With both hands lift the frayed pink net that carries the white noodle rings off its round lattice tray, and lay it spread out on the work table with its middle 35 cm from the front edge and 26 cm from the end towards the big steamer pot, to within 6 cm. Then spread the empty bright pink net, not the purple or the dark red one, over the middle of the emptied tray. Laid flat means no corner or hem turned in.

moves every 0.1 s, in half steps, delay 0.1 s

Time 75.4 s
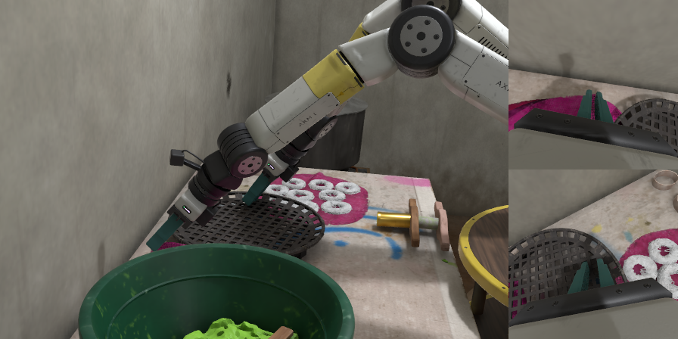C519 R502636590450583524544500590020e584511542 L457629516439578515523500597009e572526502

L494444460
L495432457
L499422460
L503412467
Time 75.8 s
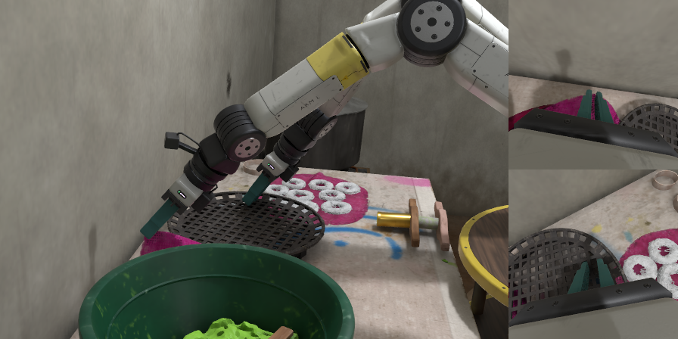C519 R502636590450583525544500590020e584511542 L455616508439577515523500597009e575518498

R504496499 L510406475
R506484504 L518406485499502498500
R510470509 L527408492
R515454514 L537410502499502498500
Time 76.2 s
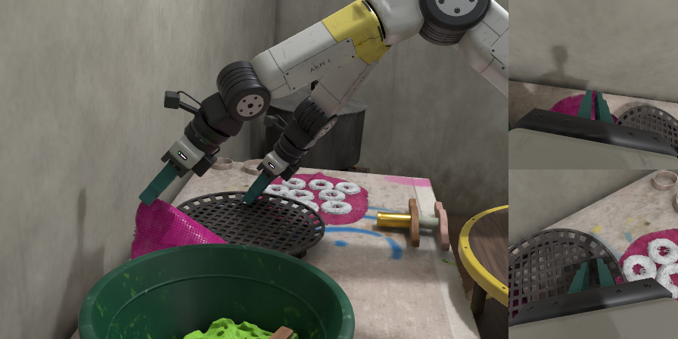C519 R503633591450583525544500590020e587508546 L458596503439578515524500597009e583508497

R517440519 L546412509499504498500
R519430523 L550414514499506498500
R521426524 L552416515499506496500
R525430523 L550420520499506496500
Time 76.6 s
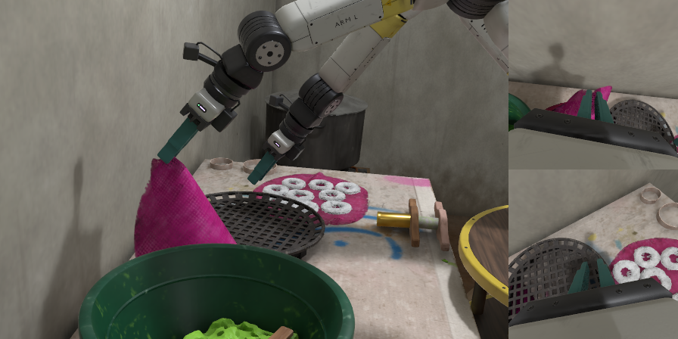C519 R506620595450583525544500590020e602498565 L468577506441579517527500596009e595498497

R530438525 L549426529499504496500
R544450533 L545442548499504496500
R560462542497502499500 L543456565499506496500
R570472547497504499500 L541468579499506496500
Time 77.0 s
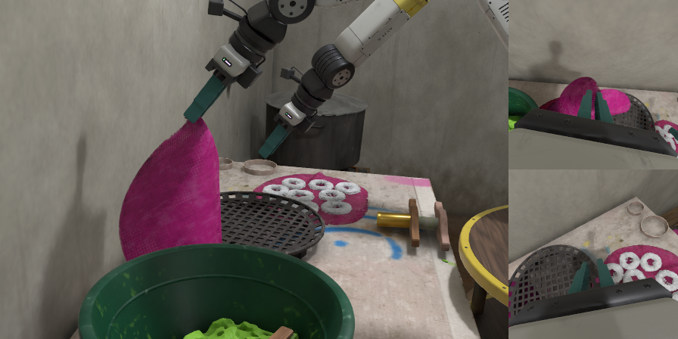C519 R514607603450583525544500590020e616492574 L478562515444580519531500595009e605493501

R575474550499504498500 L539472586499504498500
R578476551499504498500 L540476588499504498500
R578476551499504498500 L539476586499506496500
R578476551499504498500 L540476588499506496500
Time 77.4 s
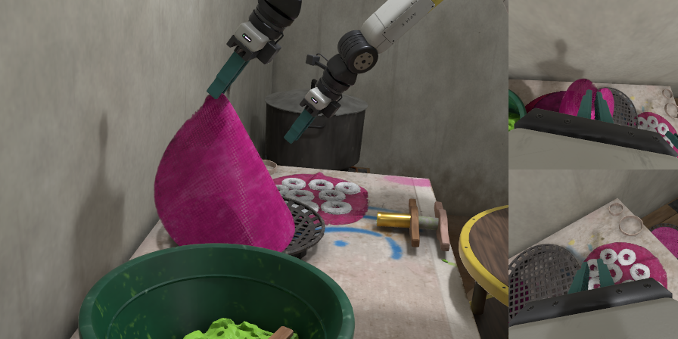C519 R531602614452584525547500588020e631487578 L487556534446582520535500594009e611494508

R577476549499504498500 L537476586499506498500
R574476548499504498500 L538476582499506498500
R569478543499504498500 L536478576501504496500
R552484532 L527482556501504497500
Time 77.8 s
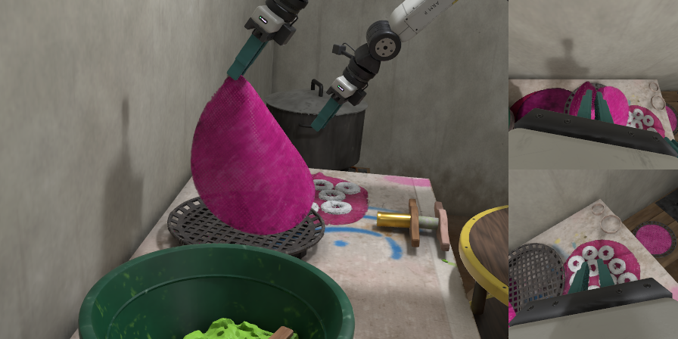C519 R547597626453584527550500587020e644484579 L495551554449583521538500592009e615497515

R533490520499502498500 L517490536
R516494509 L509494514
hold
L501498497
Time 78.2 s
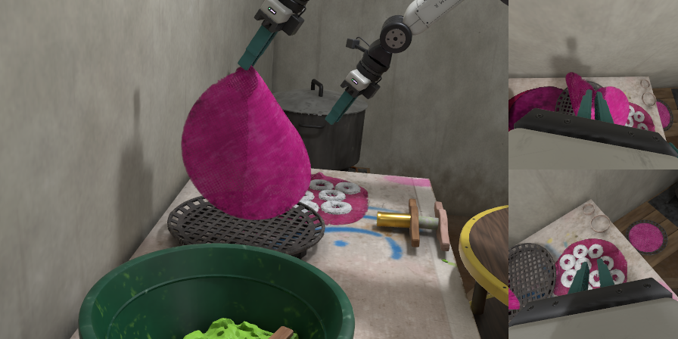C519 R553595630454585527551500586020e647483580 L498550561450584522540500592009e616497517

hold
hold
hold
hold
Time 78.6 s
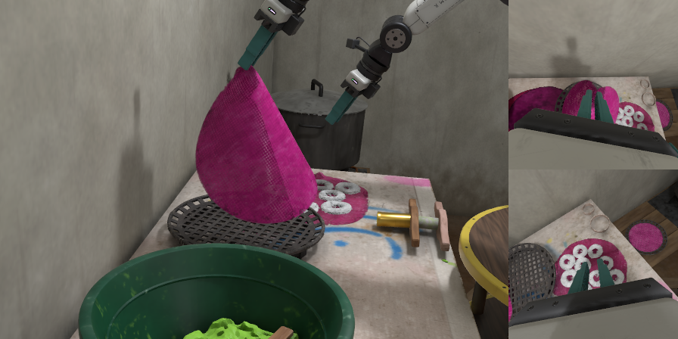C519 R553595630454585527551500586020e647483580 L498550561450584522540500592009e615497517

R504496499
hold
hold
hold
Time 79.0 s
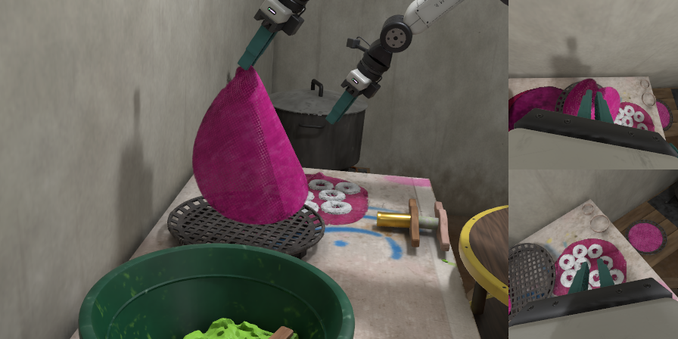C519 R553595630455585527551500586020e647483580 L498550561450584522540500592009e615497517

R501498497
hold
hold
hold
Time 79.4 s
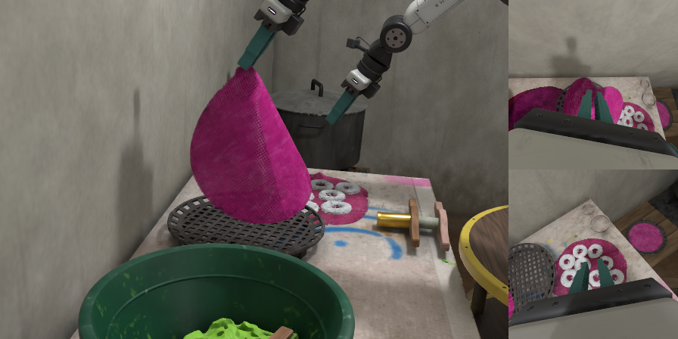C519 R553595630455585527551500586020e647483580 L498550561450584522540500592009e615497517

hold
hold
hold
hold
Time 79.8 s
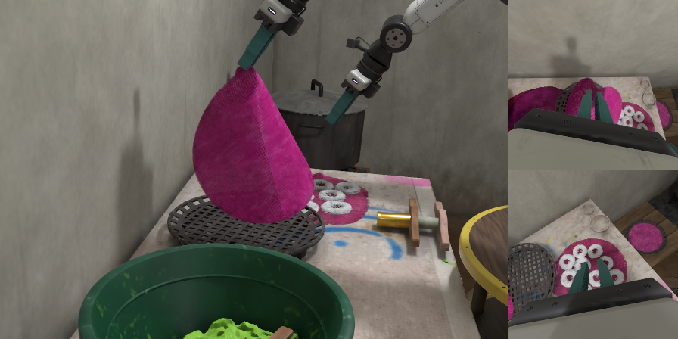C519 R553595630455585527551500586020e647483580 L498550561450584522540500592009e615497517

hold
hold
hold
hold
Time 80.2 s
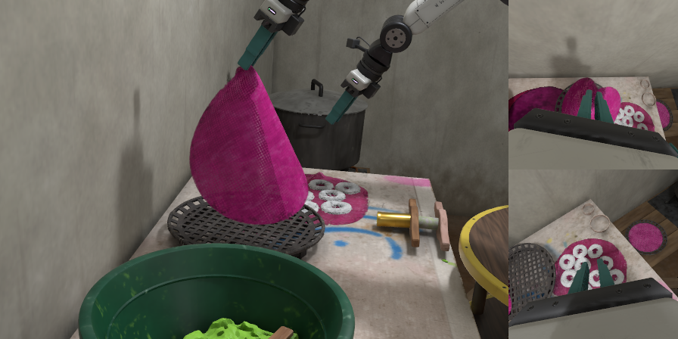C519 R553595630455585527551500586020e647483580 L498550561450584522540500592009e615497517

hold
hold
hold
hold
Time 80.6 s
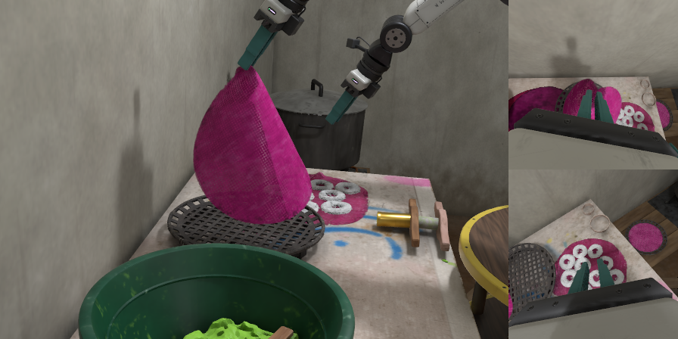C519 R553595630455585527551500586020e647483580 L498550561450584522540500592009e615497517

hold
hold
hold
hold
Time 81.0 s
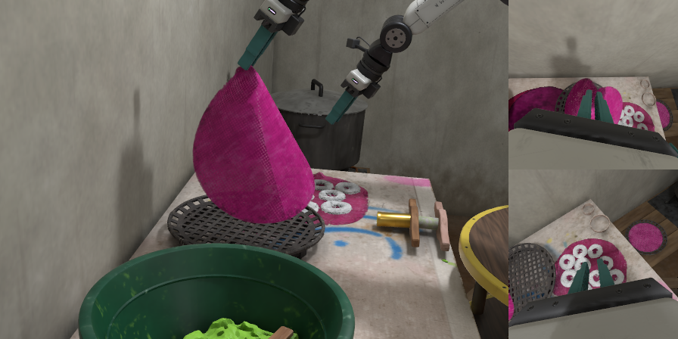C519 R553595630455585527551500586020e647483580 L498550561450584522540500592009e615497517

hold
hold
hold
hold
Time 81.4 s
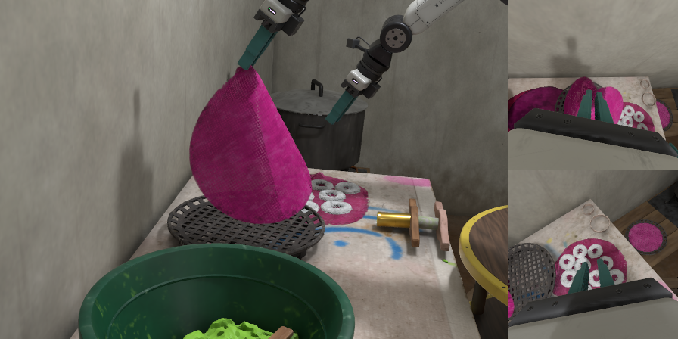C519 R553595630455585527551500586020e647483580 L498550561450584522540500592009e615497517

hold
hold
hold
hold
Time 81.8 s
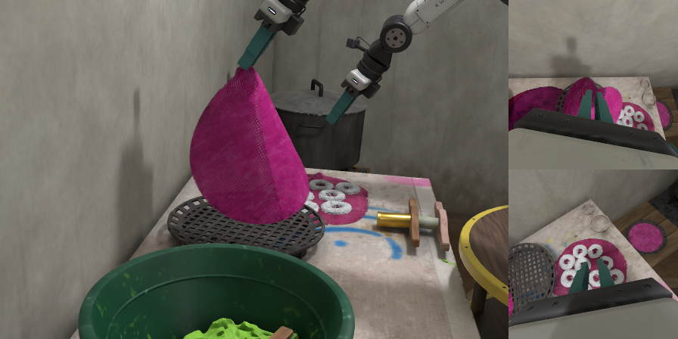C519 R553595630455585527551500586020e647483580 L498550561450584522540500592009e615497517

hold
hold
hold
hold
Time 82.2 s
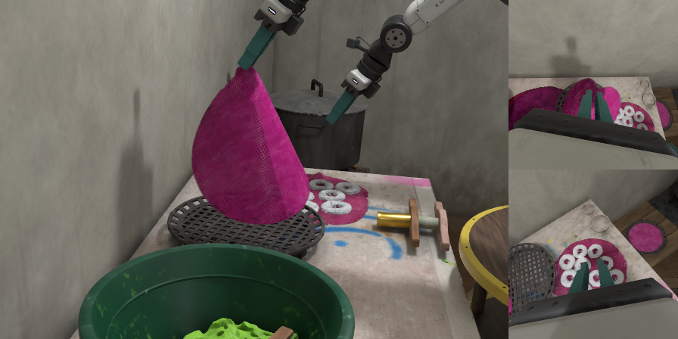C519 R553595630455585527551500586020e647483580 L498550561450584522540500592009e615497517

hold
hold
hold
hold
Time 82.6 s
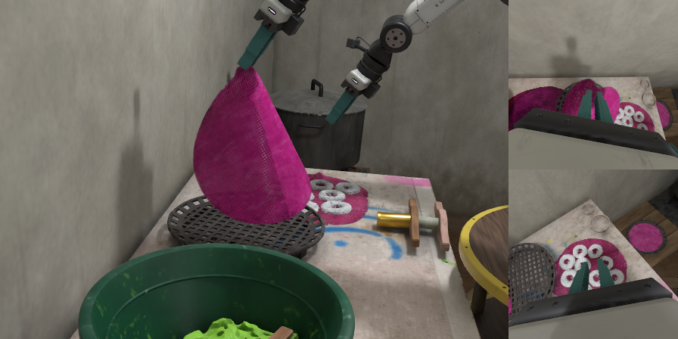C519 R553595630455585527551500586020e647483580 L498550561450584522540500592009e615497517

hold
hold
hold
hold
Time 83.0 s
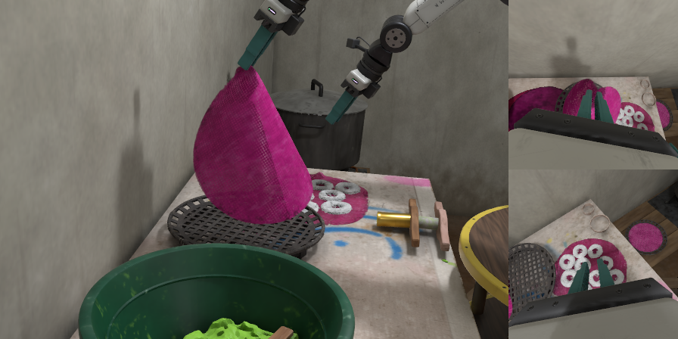C519 R553595630455585527551500586020e647483580 L498550561450584522540500592009e615497517

hold
hold
hold
hold
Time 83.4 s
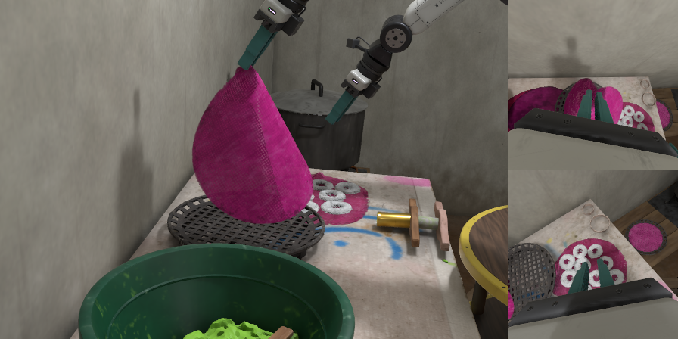C519 R553595630455585527551500586020e647483580 L498550561450584522540500592009e615497517

hold
hold
hold
L502508499
L500524500
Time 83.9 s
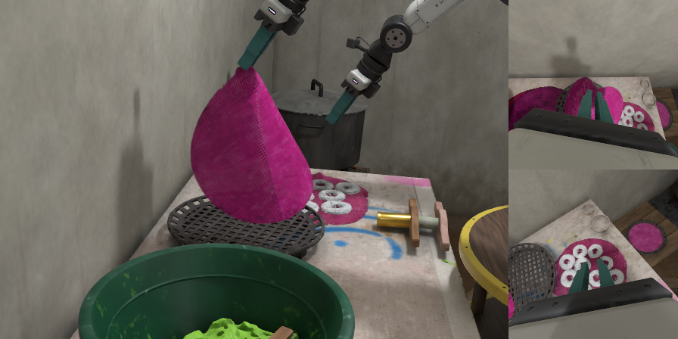C519 R553595630455585527551500586020e647483580 L498551561450584522540500592009e615498517

L497546503
L494564506
R501498497 L491574510
L485576512
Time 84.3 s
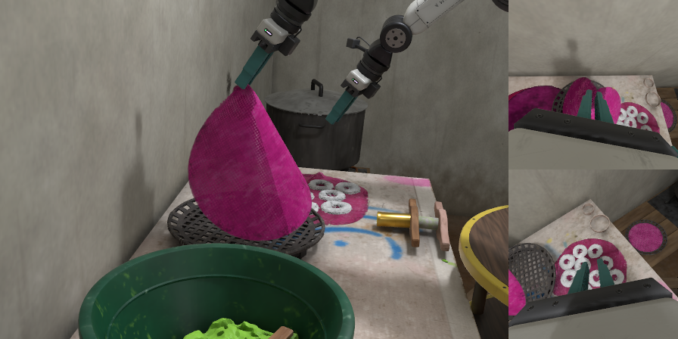C519 R553595630454585527551500586020e647483580 L496564563450584522540500592009e614501520

L478578514
L473580518501500502500
L469580520
L467580520501500504500
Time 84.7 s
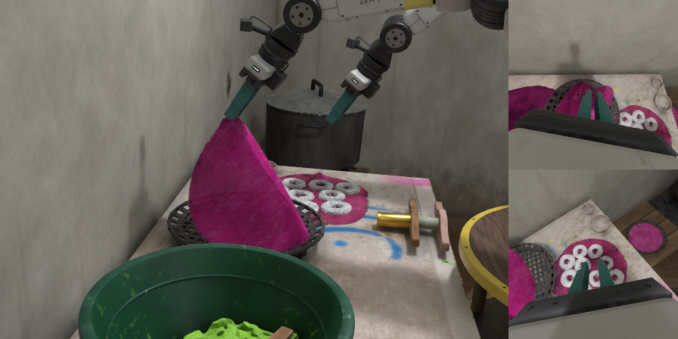C519 R553595630454585527551500586020e647483580 L489582567449584521539500592009e606510525

L465580521
L463578522504500505500
L463578522505500507500
L466578523505500509500
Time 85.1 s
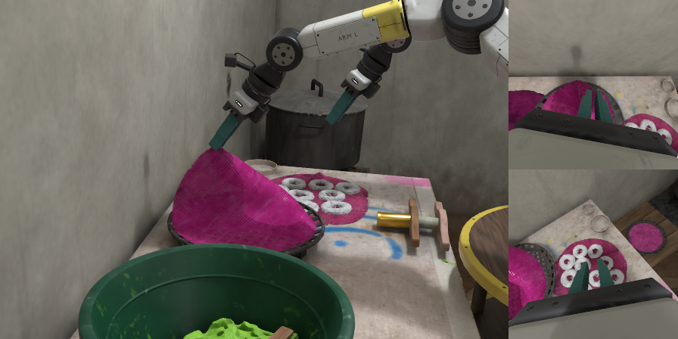C519 R553595630454585527551500586020e647483579 L481601573447582523539500592009e598522529

L466578523503500509500
L465576521504502511500
L469570520506502511500
L473564514505500509500
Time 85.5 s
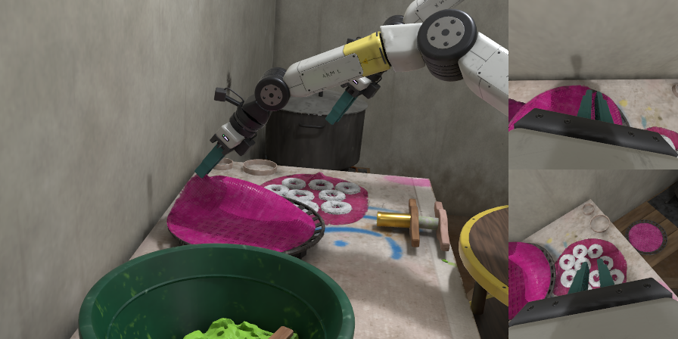C519 R553595630454585527551500586020e647483579 L473618578442577525540500592009e590535532

L479556512503500508500
L484546510502500506500
L492532507
L496520501503500503500
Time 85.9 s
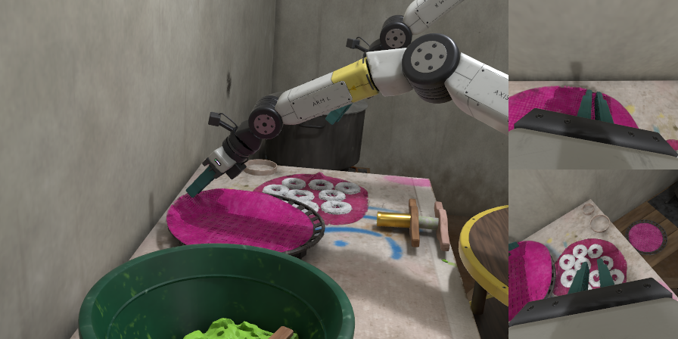C519 R553595630454585527551500586020e647483579 L469629580439575526540500592009e587544533

L499508498
hold
hold
hold
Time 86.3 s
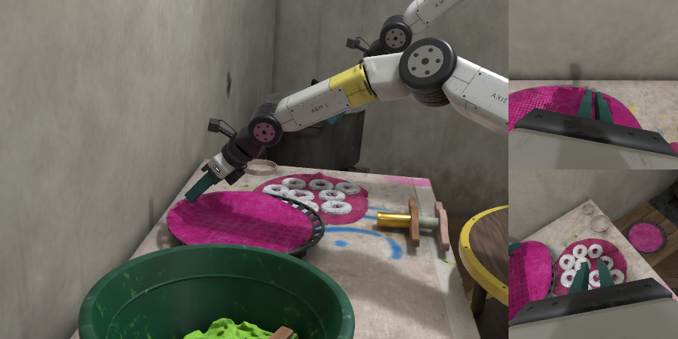C519 R553595630455585527551500586020e647483579 L469630581438574527540500592009e586545532

hold
L501496497
hold
L501496497
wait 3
L513500495
L523504494500500500540
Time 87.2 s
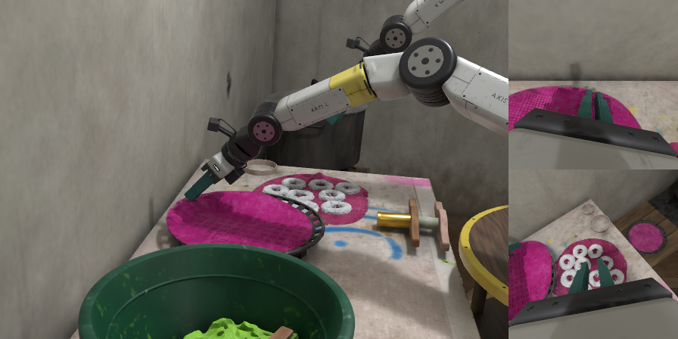C519 R553595630455585527551500586020e647483579 L469630580438574527540500592009e586544532

L518502496498500501540
L508502497500500500540
L503500497500500500538
hold
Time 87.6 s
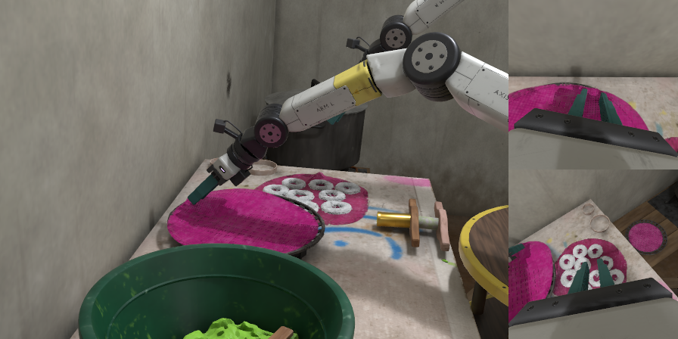C519 R553595630455585527551500586020e647483579 L471631580438574527540500592049e588542533

hold
hold
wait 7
L501496497
L503486497
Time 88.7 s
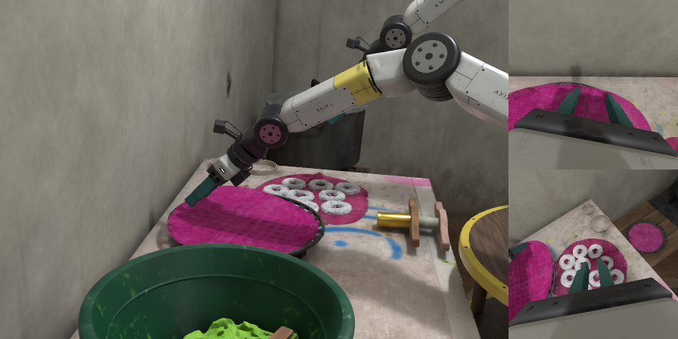C519 R553595630455585527551500586020e647483579 L471631580438574527540500592056e588542533

L505472496
L511452494
L516438490
L522432477499500498500
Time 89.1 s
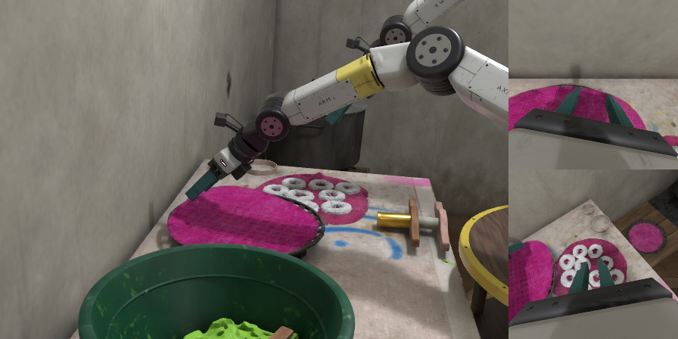C519 R553595630455585527551500586020e647483579 L473624580438574527540500592056e591535532

L530436459499498496500
L541444443498496494500
L549450429498496494500
L553454422498496494500
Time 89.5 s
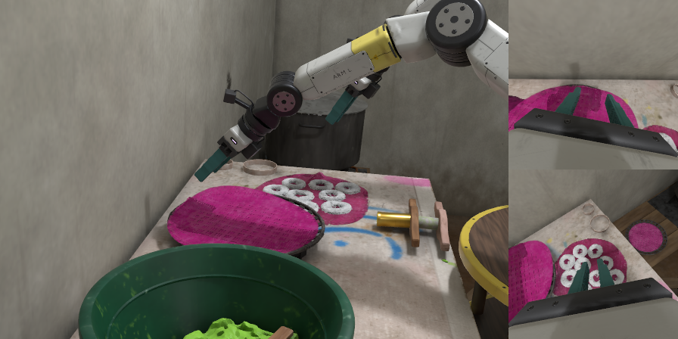C519 R553595630455585527551500586020e647483580 L480611570440576525538500592056e598518526

L554454419497496492500
L553454417495496491500
L554456419495496493500
L553458422497496492500
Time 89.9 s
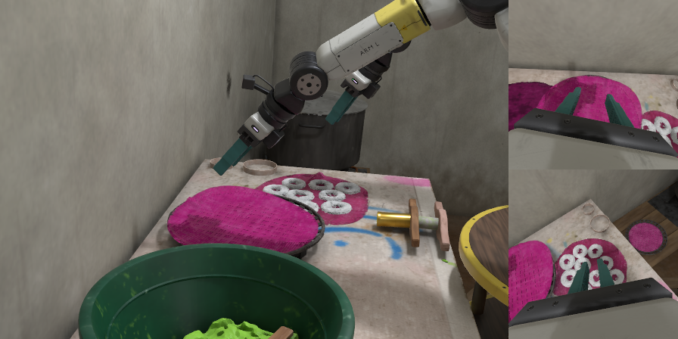C519 R553595630455585527551500586020e647483580 L492601553443579522536500593056e607502517

L548460427497496492500
L537470444
L525480463499498496500
L512490481
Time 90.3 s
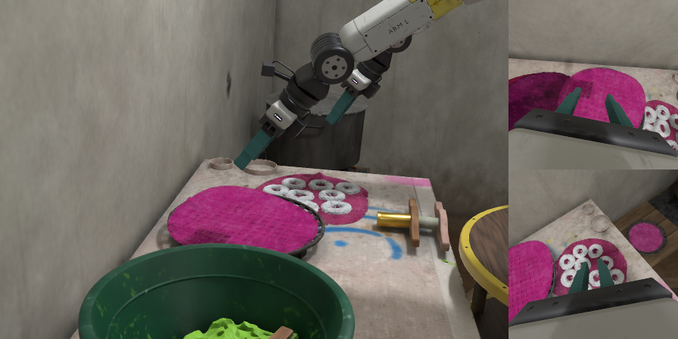C519 R553595630455585527551500586020e647483580 L501593539445581520534500594056e613493509

hold
hold
hold
hold
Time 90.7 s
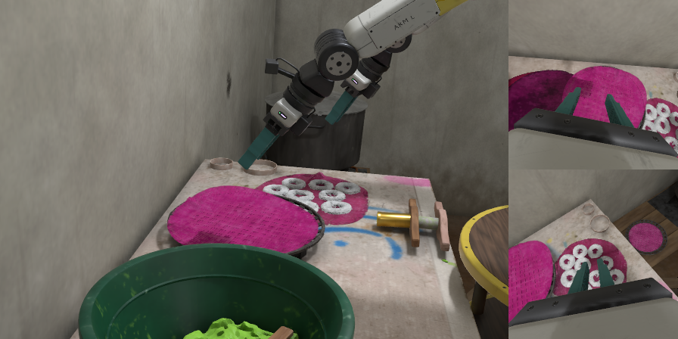C519 R553595630455585527551500586020e647483580 L502593538446582519533500594056e614493509

L501498497
hold
hold
hold
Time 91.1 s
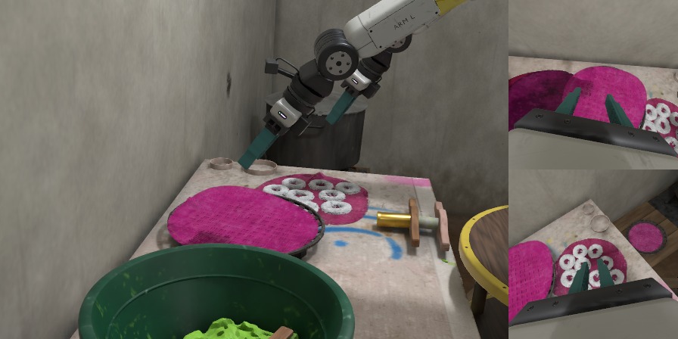C519 R553595630455585527551500586020e647483580 L502593538446582519533500594056e614493509

hold
hold
hold
hold
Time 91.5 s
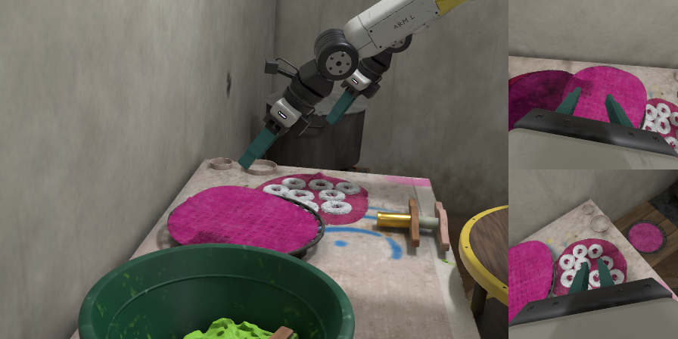C519 R553595630455585527551500586020e647483580 L502593538446582519533500594056e614493509

done
